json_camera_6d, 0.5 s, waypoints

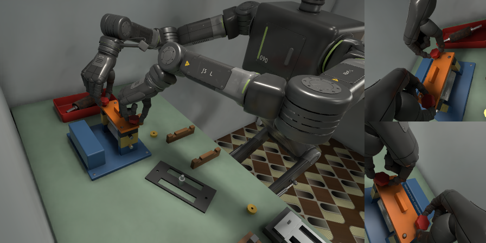R -246 -69 710, -14 79 60, -34 52 -78, 13, tips 14 27 124, 16 66 126, 7 43 71, -9 40 63, -21 39 56. L -141 -11 660, -13 80 59, 99 11 7, 14, tips 16 -26 124, 16 -66 126, 6 -44 71, -10 -40 63, -21 -40 57. Base. Camera 544, 14 -79 -60
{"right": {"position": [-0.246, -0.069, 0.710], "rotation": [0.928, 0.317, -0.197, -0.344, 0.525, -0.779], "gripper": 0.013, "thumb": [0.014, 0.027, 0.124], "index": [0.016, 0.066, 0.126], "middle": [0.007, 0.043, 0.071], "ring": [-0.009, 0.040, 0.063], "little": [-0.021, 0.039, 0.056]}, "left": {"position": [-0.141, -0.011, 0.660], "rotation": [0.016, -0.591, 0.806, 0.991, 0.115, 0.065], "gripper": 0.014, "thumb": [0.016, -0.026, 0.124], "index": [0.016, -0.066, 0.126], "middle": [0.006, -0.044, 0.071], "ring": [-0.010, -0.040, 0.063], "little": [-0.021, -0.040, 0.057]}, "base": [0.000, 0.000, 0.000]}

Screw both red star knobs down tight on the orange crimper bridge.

{"right": {"position": [-0.246, -0.068, 0.710], "rotation": [0.406, 0.592, -0.696, -0.902, 0.140, -0.407], "gripper": 0.001, "thumb": [0.018, 0.046, 0.118], "index": [0.019, 0.043, 0.117], "middle": [0.007, 0.043, 0.065], "ring": [-0.010, 0.040, 0.059], "little": [-0.021, 0.040, 0.053]}, "left": {"position": [-0.141, -0.011, 0.659], "rotation": [0.724, -0.323, 0.610, 0.675, 0.514, -0.529], "gripper": 0.000, "thumb": [0.017, -0.048, 0.118], "index": [0.019, -0.043, 0.118], "middle": [0.006, -0.044, 0.065], "ring": [-0.010, -0.040, 0.058], "little": [-0.021, -0.041, 0.054]}, "base": [0.000, 0.000, 0.000]}
